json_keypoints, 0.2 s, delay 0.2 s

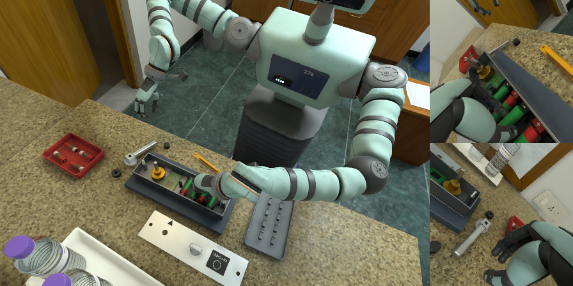R 487 -351 111, 0 0 -100, 99 -15 0, 19, tips 13 24 104, 20 55 105, 6 55 105. L 603 -60 54, -1 0 -100, -10 99 0, 6, tips 12 -26 104, 13 -53 105, 6 -38 52. Base. Camera 852 72 646, -56 -27 -79, -52 85 8
{"right": {"points": [487.1, -350.4, 231.2, 468.0, -347.8, 111.2, 506.5, -353.6, 111.2], "thumb": [12.9, 23.8, 104.3], "index": [19.9, 55.4, 105.3], "middle": [5.6, 55.2, 104.9]}, "left": {"points": [604.0, -59.9, 173.6, 601.6, -46.8, 53.6, 604.3, -73.2, 53.6], "thumb": [12.2, -26.5, 104.4], "index": [13.0, -53.4, 105.2], "middle": [5.6, -37.7, 52.4]}, "base": [0.0, 0.0, 0.000]}

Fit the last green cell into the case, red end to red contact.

{"right": {"points": [487.0, -350.5, 231.2, 468.2, -347.9, 111.1, 506.4, -353.7, 111.2], "thumb": [12.9, 23.9, 104.4], "index": [19.8, 55.3, 105.0], "middle": [5.6, 55.6, 105.0]}, "left": {"points": [603.2, -60.8, 188.1, 602.5, -51.3, 68.1, 604.6, -71.2, 68.2], "thumb": [12.4, -32.6, 104.5], "index": [13.0, -47.6, 105.3], "middle": [5.6, -36.7, 62.4]}, "base": [0.0, -0.1, 0.000]}
